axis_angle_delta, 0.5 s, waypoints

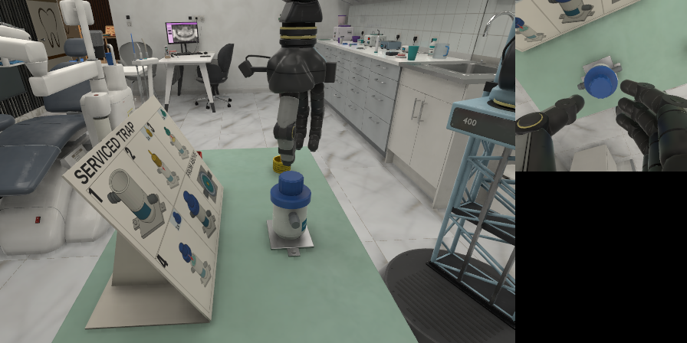R 746 -35 1029, 0 0 -100, -71 -70 0, 52, tips 0 -38 175, 30 37 178, 0 37 178, -30 37 178. Camera 1037 428 1245, -38 -81 -45, -90 43 -1

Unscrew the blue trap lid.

position: 0.1 -0.1 -6.6; rotation: -0.01 0.00 -1.00 32.3; gripper: 5.6; thumb: 0.0 -0.3 0.0; index: 0.0 0.2 0.0; middle: 0.0 0.2 0.0; ring: 0.0 0.2 0.0
